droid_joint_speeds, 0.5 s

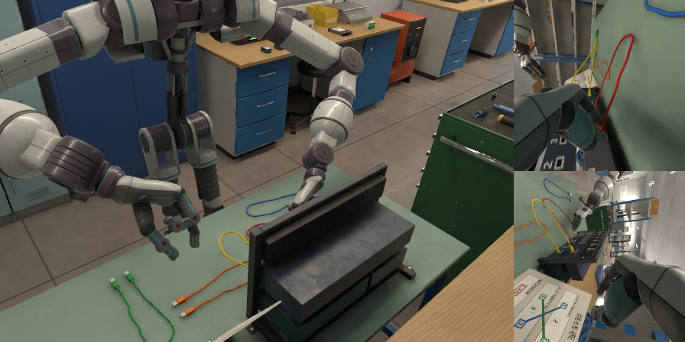R joints 48 79 -45 107 116 -34 -102, 671 -401 1125, 76 4 -64, -1 100 5, 13, tips 21 34 153, 23 82 155, 9 54 92. L joints 53 53 -86 108 -7 -11 2, 603 89 836, 79 -12 -60, 9 99 -8, 1, tips 21 -42 153, 24 -72 155, 9 -55 79. Torso joints 564. Base. Camera 1205 -675 1710, -63 54 -57, 63 78 4

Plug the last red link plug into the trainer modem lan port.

[0.00, 0.00, 0.00, -0.01, 0.01, 0.00, -0.01, 0.89, 0.000, 0.000, 0.000, 0.000, 0.000, 0.000, 0.000, 0.000, 0.000, -0.12, 0.11, 0.19, -0.06, 0.01, 0.10, 0.09, 1.00, 0.001, -0.010, -0.004, 0.002, 0.011, -0.004, 0.000, 0.000, 0.000, 0.000, 0.000, 0.000, 0.000]
